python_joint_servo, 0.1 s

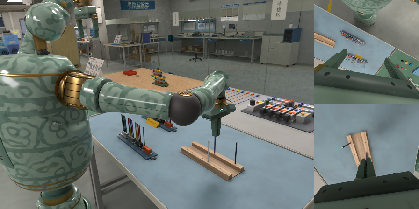R joints 76 71 -69 88 -133 111 83, 470 -481 976, 0 -1 -100, -97 23 0, 4. L joints 152 25 -93 89 -93 141 -162, 333 103 1369, 0 0 -100, 0 100 0, 110. Torso joints 340. Base. Camera -286 -863 1405, 70 63 -34, 66 -75 -6
right.servo_j([1.321, 1.240, -1.201, 1.535, -2.328, 1.936, 1.448])
right.gripper.move(0.004)
left.servo_j([2.649, 0.444, -1.620, 1.558, -1.627, 2.454, -2.835])
left.gripper.move(0.110)
torso.move(0.340)
base.move(0.000, 0.000, 0.000)

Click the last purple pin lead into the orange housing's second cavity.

right.servo_j([1.446, 1.243, -1.213, 1.559, -2.379, 2.105, 1.380])
right.gripper.move(0.000)
